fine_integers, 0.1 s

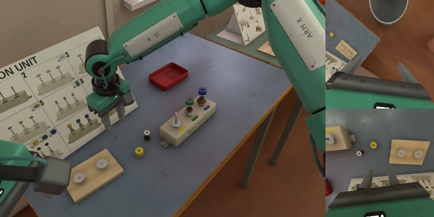R 597 -419 106, 1 0 -100, 41 91 1, 42. L 537 -40 306, 0 0 -100, 0 100 0, 110. Base. Camera 326 34 636, 20 -70 -69, -97 -24 -3
59679,-41856,10587,6570,30660,79,4182,53694,-3973,30643,4,-31393,-36,11000,0,0,0

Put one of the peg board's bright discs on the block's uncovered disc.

60735,-36794,10555,5093,30955,95,4182,53699,-3964,30640,3,-31404,-37,11000,-4,-6,-3
